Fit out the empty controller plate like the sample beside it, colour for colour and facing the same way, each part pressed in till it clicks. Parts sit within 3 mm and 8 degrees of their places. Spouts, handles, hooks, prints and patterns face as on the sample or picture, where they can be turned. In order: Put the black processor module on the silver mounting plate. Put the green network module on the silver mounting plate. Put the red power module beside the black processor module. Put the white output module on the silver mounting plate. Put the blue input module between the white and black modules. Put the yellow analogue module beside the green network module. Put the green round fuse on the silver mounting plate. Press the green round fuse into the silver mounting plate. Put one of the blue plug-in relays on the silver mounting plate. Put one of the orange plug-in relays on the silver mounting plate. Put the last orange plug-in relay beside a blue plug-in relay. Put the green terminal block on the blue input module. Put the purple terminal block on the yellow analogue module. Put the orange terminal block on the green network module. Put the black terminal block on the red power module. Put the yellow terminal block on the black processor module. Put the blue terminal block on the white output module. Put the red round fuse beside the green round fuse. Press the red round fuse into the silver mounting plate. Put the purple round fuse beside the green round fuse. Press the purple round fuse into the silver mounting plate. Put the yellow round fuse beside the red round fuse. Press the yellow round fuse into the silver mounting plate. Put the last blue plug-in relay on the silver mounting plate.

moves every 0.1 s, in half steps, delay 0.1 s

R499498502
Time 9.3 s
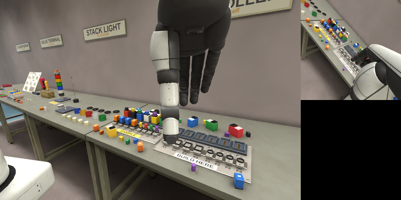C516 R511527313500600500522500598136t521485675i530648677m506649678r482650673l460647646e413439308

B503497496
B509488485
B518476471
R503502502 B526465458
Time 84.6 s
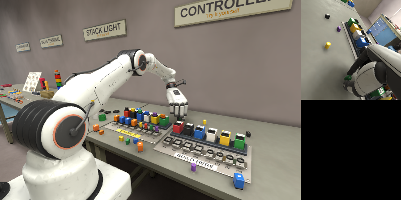C516 R544595457500600500528500404004t521547677i523583679m509562606r486557594l470555584e483508398

Rt500501499i500497499
Rt501507498i501492497m500500498r500500499l500500499
Rt501513496i502487495m500499495r500500496l501500496
Rt502518495i503484494
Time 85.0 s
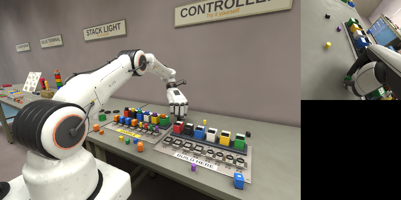C516 R544595457500600500528500404002t521548677i523580678m509562603r486557592l470556583e483508398

Rt502517495m500500495r500500496l501501496
Rt502517495m500500495r500500496l501501496
R499496496m500500496r500500496
R503480486m500500496r500501496l500501497
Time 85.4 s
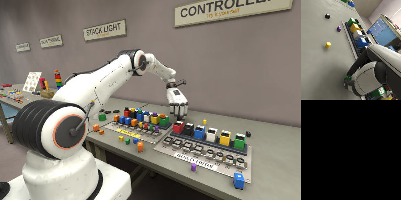C516 R544595457500600500528500404001t521548676i523580678m509562597r486557586l470557578e483507398

R508462473500502500500m500500496r500501496l500501497
R515450448500506500500
R522448427500508500500m500500496r499501497l500501497
R526446418500510500500
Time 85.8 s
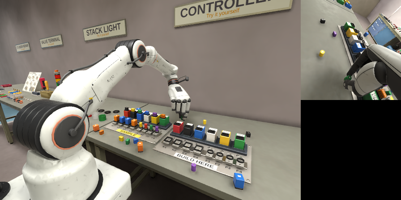C516 R547586447500600500525500403001t521548676i523580678m509562593r486558582l470558574e483495391

R527446414498510500500m500501497r499502498l500501498
R525450411498510500500
R528456410498510501500m500502498r500502499l500501499
R529472406498510501500
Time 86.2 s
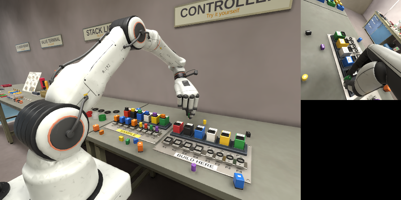C516 R552576430500600501519501402002t521548676i523580678m509563590r486559580l469559572e484484382

R530490402498512500500
R530498400498512500500
R532498399496512499500
R532498399496512499500
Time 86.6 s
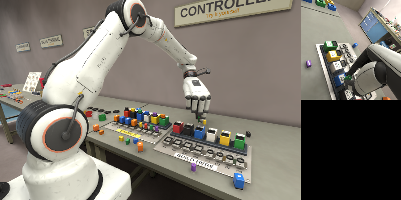C516 R560574407500600500509500400003t521548676i523580678m509564589r486560580l469560572e485473368

R530500400498512501500
R530502400498512501500
R530506402498510500500
R528524408498510500500
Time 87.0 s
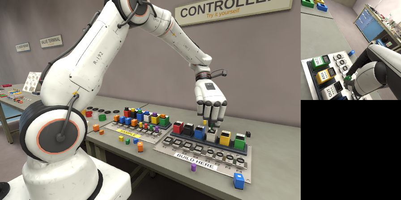C516 R566575385500600500501500400003t521548676i523580678m509564589r486560580l469560572e487469359

R527542414496510499500
R522548427496508499500
R518540441499506498500
R512528458499506498500
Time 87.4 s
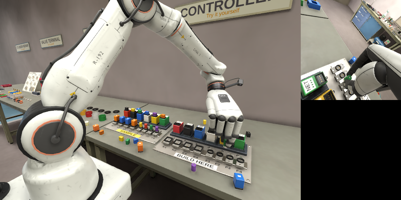C516 R571584369500600499495499400003t521548676i523580678m509564589r486560580l469560572e492470355

R507518473498504500500t503517495r499501499
R501508486
hold
hold
